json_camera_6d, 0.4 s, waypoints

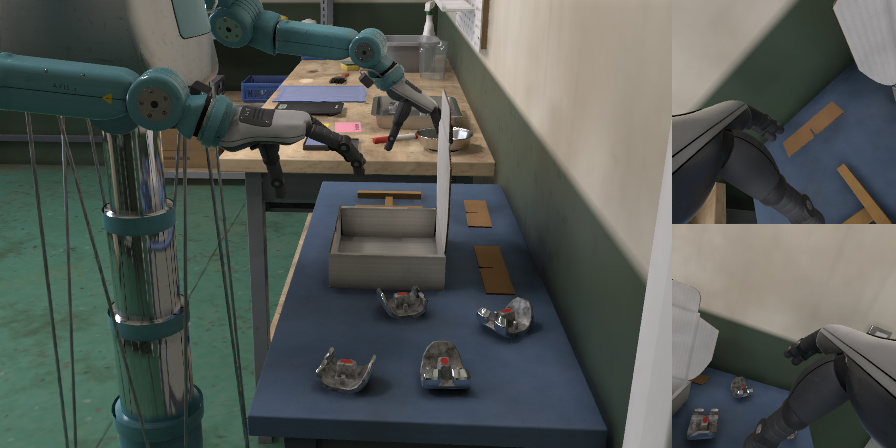R -24 -62 978, 49 66 57, 86 -29 -42, 96, tips 15 -12 123, 21 106 124, 4 106 125. L 168 -161 1551, 0 94 34, -100 -3 8, 96, tips 15 12 123, 21 -106 124, 4 -106 125. Base. Camera 1400, -1 -94 -34
{"right": {"position": [-0.024, -0.062, 0.978], "rotation": [0.113, -0.693, 0.712, 0.863, -0.287, -0.417], "gripper": 0.096, "thumb": [0.015, -0.012, 0.123], "index": [0.021, 0.106, 0.124], "middle": [0.004, 0.106, 0.125]}, "left": {"position": [0.168, -0.161, 1.551], "rotation": [-0.080, 0.342, -0.936, -0.997, -0.027, 0.075], "gripper": 0.096, "thumb": [0.015, 0.012, 0.123], "index": [0.021, -0.106, 0.124], "middle": [0.004, -0.106, 0.125]}, "base": [0.000, 0.000, 0.000]}

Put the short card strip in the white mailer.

{"right": {"position": [-0.025, -0.061, 0.977], "rotation": [0.114, -0.693, 0.712, 0.862, -0.288, -0.417], "gripper": 0.096, "thumb": [0.015, -0.012, 0.123], "index": [0.021, 0.106, 0.124], "middle": [0.004, 0.106, 0.125]}, "left": {"position": [0.167, -0.161, 1.550], "rotation": [-0.080, 0.342, -0.936, -0.997, -0.025, 0.076], "gripper": 0.096, "thumb": [0.015, 0.012, 0.123], "index": [0.021, -0.106, 0.124], "middle": [0.004, -0.106, 0.125]}, "base": [0.006, 0.005, -0.026]}
